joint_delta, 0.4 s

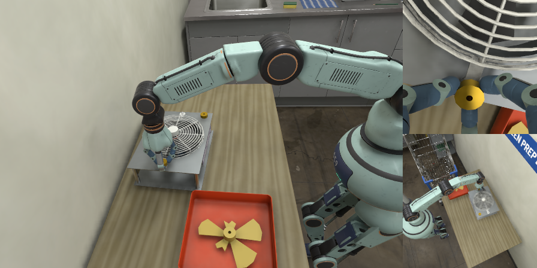R joints -6 61 44 0 69 -156, 676 75 923, 0 0 -100, -95 31 0, 24, tips 0 -20 146, 18 10 145, -17 9 145. Torso joints 303. Base. Camera 449 660 1563, 11 -75 -65, -99 -9 -7

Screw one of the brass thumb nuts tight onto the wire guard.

R500504499500496640485t500507497i493494497m507495496 B500500500
